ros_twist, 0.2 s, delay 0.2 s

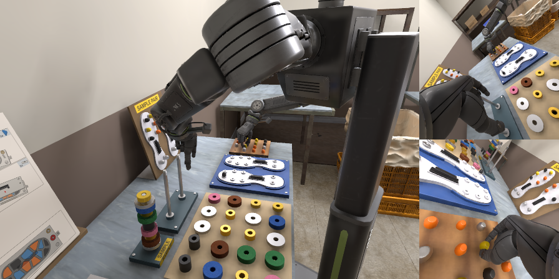R 440 -214 26, 0 0 -100, 26 96 0, 7, tips 12 25 105, 13 53 105, 6 36 62, -8 34 55, -18 33 50. L 262 342 238, 0 0 -100, -54 84 0, 38, tips 13 -5 104, 12 -73 105, 5 -36 63, -9 -33 55, -18 -33 50. Base. Camera -195 779 572, 61 -69 -40, -76 -65 -3

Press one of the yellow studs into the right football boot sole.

right_twist: {linear: {x: -0.001, y: 0.003, z: 0.031}, angular: {x: 0.00, y: 0.00, z: 0.00}}
right_gripper: {position: 0.000}
right_thumb: {thumb_x: 0.000, thumb_y: 0.000, thumb_z: 0.000}
right_index: {index_x: 0.000, index_y: 0.000, index_z: 0.000}
right_middle: {middle_x: 0.000, middle_y: 0.000, middle_z: -0.008}
right_ring: {ring_x: 0.000, ring_y: 0.000, ring_z: -0.007}
right_little: {little_x: 0.004, little_y: 0.000, little_z: -0.005}
left_twist: {linear: {x: 0.001, y: -0.002, z: 0.000}, angular: {x: 0.00, y: 0.00, z: 0.00}}
left_gripper: {position: 0.037}
left_thumb: {thumb_x: 0.000, thumb_y: 0.000, thumb_z: 0.000}
left_index: {index_x: 0.000, index_y: 0.000, index_z: 0.000}
left_middle: {middle_x: 0.000, middle_y: 0.000, middle_z: 0.000}
left_ring: {ring_x: 0.000, ring_y: 0.000, ring_z: 0.000}
left_little: {little_x: 0.000, little_y: 0.000, little_z: 0.000}
cmd_vel: {linear: {x: 0.000, y: 0.000}, angular: {z: 0.00}}
